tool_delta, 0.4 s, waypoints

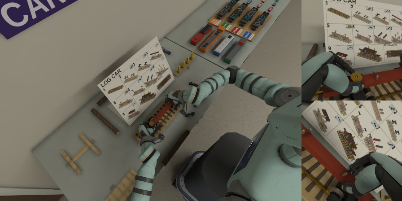R 79 793 435, -5 100 4, -76 -7 65, 18, tips 12 24 104, 19 54 105, 5 55 105. L -32 781 303, 44 64 63, 81 3 -59, 13, tips 16 -22 105, 12 -56 104, 6 -38 53. Base. Camera 1711, -4 87 49, 100 4 0

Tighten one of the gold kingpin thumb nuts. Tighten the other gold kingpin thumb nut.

R499499503500500500485t504528488i498483494m500488495 L499500500500500500512t498508500i501489501m500502506 B500500500
